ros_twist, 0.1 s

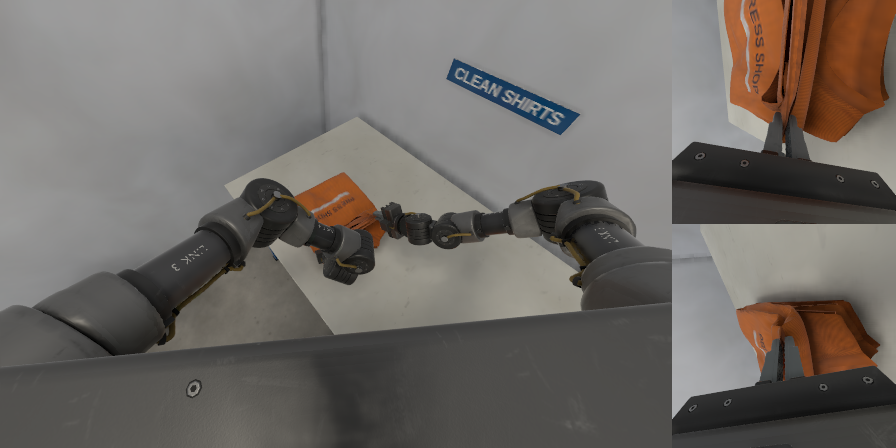R 585 -198 113, 69 36 -63, -56 -29 -78, 5. L 487 1 115, 71 19 -68, -66 -18 -73, 6. Base. Head -5 58. Camera 119 -6 824, 53 -5 -85, -9 -100 0

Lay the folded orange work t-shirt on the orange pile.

right_twist: {linear: {x: -0.008, y: -0.005, z: -0.028}, angular: {x: 0.00, y: 0.00, z: 0.00}}
right_gripper: {position: 0.000}
left_twist: {linear: {x: -0.013, y: -0.003, z: -0.037}, angular: {x: 0.07, y: -0.07, z: 0.01}}
left_gripper: {position: 0.005}
cmd_vel: {linear: {x: 0.000, y: 0.000}, angular: {z: 0.00}}
head: {pan: 0.00, tilt: 0.00}
